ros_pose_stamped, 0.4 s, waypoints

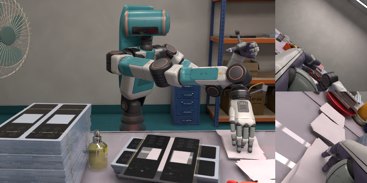R 816 -252 23, -9 12 -99, 62 -77 -15, 73, tips 16 -1 122, 21 102 119, 4 71 122, -13 104 120, -28 101 99. L 623 55 286, -10 -99 -8, -98 11 -19, 93, tips 15 10 122, 21 -103 119, 4 -105 123, -13 -106 119, -28 -102 98. Camera 1202 -1117 428, -69 67 -25, 70 72 -1
right_pose: {position: {x: 0.8159, y: -0.2517, z: 0.0229}, orientation: {x: -0.940, y: -0.333, z: 0.025, w: 0.071}}
right_gripper: {position: 0.0726}
right_thumb: {thumb_x: 0.0155, thumb_y: -0.0009, thumb_z: 0.1222}
right_index: {index_x: 0.0212, index_y: 0.1024, index_z: 0.1194}
right_middle: {middle_x: 0.0043, middle_y: 0.0710, middle_z: 0.1223}
right_ring: {ring_x: -0.0128, ring_y: 0.1044, ring_z: 0.1198}
right_little: {little_x: -0.0285, little_y: 0.1008, little_z: 0.0988}
left_pose: {position: {x: 0.6231, y: 0.0549, z: 0.2862}, orientation: {x: 0.439, y: -0.588, z: 0.501, w: 0.458}}
left_gripper: {position: 0.0931}
left_thumb: {thumb_x: 0.0150, thumb_y: 0.0097, thumb_z: 0.1220}
left_index: {index_x: 0.0213, index_y: -0.1034, index_z: 0.1191}
left_middle: {middle_x: 0.0040, middle_y: -0.1049, middle_z: 0.1229}
left_ring: {ring_x: -0.0126, ring_y: -0.1056, ring_z: 0.1194}
left_little: {little_x: -0.0284, little_y: -0.1015, little_z: 0.0984}

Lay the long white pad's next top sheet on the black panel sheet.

right_pose: {position: {x: 0.8051, y: -0.2407, z: 0.0410}, orientation: {x: -0.941, y: -0.334, z: 0.015, w: 0.045}}
right_gripper: {position: 0.0729}
right_thumb: {thumb_x: 0.0157, thumb_y: -0.0005, thumb_z: 0.1222}
right_index: {index_x: 0.0211, index_y: 0.1020, index_z: 0.1199}
right_middle: {middle_x: 0.0043, middle_y: 0.0717, middle_z: 0.1225}
right_ring: {ring_x: -0.0128, ring_y: 0.1042, ring_z: 0.1199}
right_little: {little_x: -0.0284, little_y: 0.1008, little_z: 0.0984}
left_pose: {position: {x: 0.6232, y: 0.0544, z: 0.2860}, orientation: {x: 0.439, y: -0.588, z: 0.501, w: 0.458}}
